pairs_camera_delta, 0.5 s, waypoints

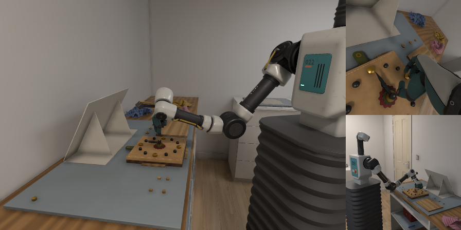R -76 92 926, 1 96 27, -27 -26 93, 14, tips 17 27 106, 17 67 107, 7 44 74, -10 40 66, -21 39 59. Base. Camera 434, 0 -96 -28

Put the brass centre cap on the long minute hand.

position x=-6 y=-4 z=+14 rotation rx=+0.3 ry=-3.5 rz=-0.9 grip=+1 thumb thumb_x=+0 thumb_y=+1 thumb_z=+1 index index_x=+0 index_y=+0 index_z=+0 middle middle_x=+0 middle_y=+0 middle_z=+0 ring ring_x=+0 ring_y=+0 ring_z=+0 little little_x=+0 little_y=+0 little_z=+0 | base forward=+0 left=+1 turn_left=+0.0
